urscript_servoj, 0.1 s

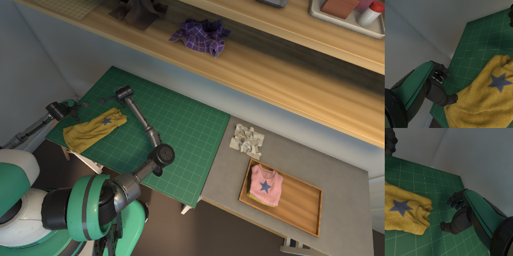R joints 63 45 -44 93 59 -71 9, 612 -205 114, 2 0 -100, 91 41 2, 52, tips 15 14 124, 21 81 126, 4 81 125, -12 81 121, -27 82 109. L joints 62 13 -55 101 15 -108 70, 540 12 113, 3 0 -100, -95 -30 -3, 52, tips 15 -13 124, 21 -80 125, 4 -80 125, -12 -81 122, -28 -82 109. Torso joints 229. Base. Camera -46 -428 1007, 47 -15 -87, -10 -99 12
servoj([1.0911, 0.7923, -0.7700, 1.6243, 1.0317, -1.2360, 0.1616]) # right
rq_move(118) # right
set_thumb([0.015, 0.014, 0.124]) # right
set_index([0.021, 0.081, 0.126]) # right
set_middle([0.004, 0.081, 0.125]) # right
set_ring([-0.012, 0.081, 0.121]) # right
set_little([-0.027, 0.082, 0.109]) # right
servoj([1.0862, 0.2298, -0.9612, 1.7594, 0.2669, -1.8813, 1.2154]) # left
rq_move(118) # left
set_thumb([0.015, -0.013, 0.124]) # left
set_index([0.021, -0.080, 0.125]) # left
set_middle([0.004, -0.080, 0.125]) # left
set_ring([-0.012, -0.081, 0.122]) # left
set_little([-0.028, -0.082, 0.109]) # left
set_torso([0.229])
set_base([0.000, 0.000, 0.0000])

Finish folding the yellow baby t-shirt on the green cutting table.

servoj([1.0909, 0.7573, -0.7843, 1.5887, 1.0476, -1.2177, 0.1024]) # right
rq_move(121) # right
set_index([0.021, 0.080, 0.126]) # right
set_middle([0.004, 0.080, 0.125]) # right
set_ring([-0.013, 0.080, 0.121]) # right
set_little([-0.027, 0.083, 0.109]) # right
servoj([1.0513, 0.2314, -0.9675, 1.7818, 0.2293, -1.9394, 1.2903]) # left
rq_move(120) # left
set_thumb([0.015, -0.014, 0.124]) # left
set_ring([-0.012, -0.080, 0.122]) # left
set_base([0.000, 0.000, 0.0003])
